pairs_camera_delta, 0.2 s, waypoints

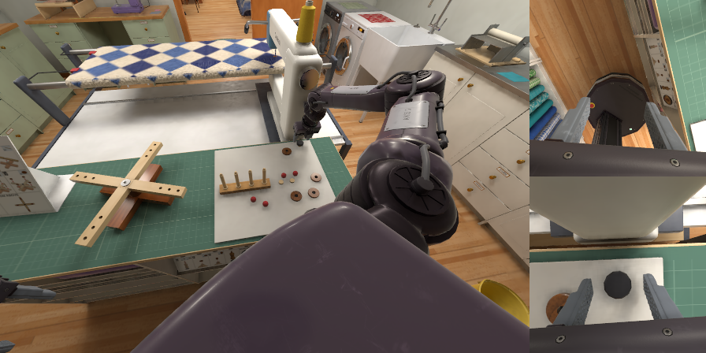R 182 -189 879, -6 31 95, 98 -17 12, 58. L -416 246 304, 0 59 81, 27 -78 57, 62. Base. Head -44 54. Camera 656, 0 -58 -81

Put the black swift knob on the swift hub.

R: position x=+0 y=+16 z=+18 rotation rx=+0.1 ry=-0.3 rz=-0.3 | L: position x=+0 y=+0 z=+0 rotation rx=+0.0 ry=+0.2 rz=+0.0 | base forward=+0 left=-1 turn_left=+0.0 | head pan=+0.3 tilt=+0.0
